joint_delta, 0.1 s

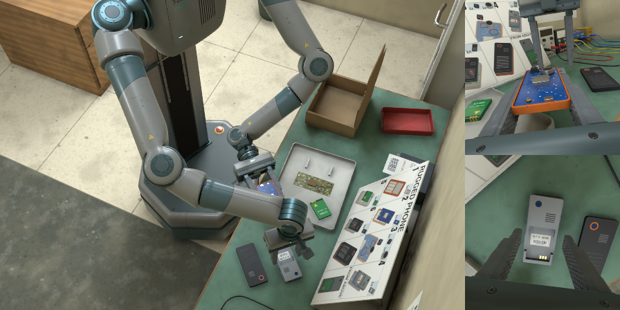R joints 67 23 -73 58 -111 85 -124, 745 -223 49, -2 0 -100, -40 -92 0, 64. L joints 52 5 -116 90 -42 -82 113, 605 -138 63, 94 -34 -6, -34 -94 0, 57. Torso joints 794. Camera 1106 -685 1428, -44 35 -83, 67 74 -4

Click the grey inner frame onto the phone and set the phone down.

R490500495502488482504500 L500500500500499500500490
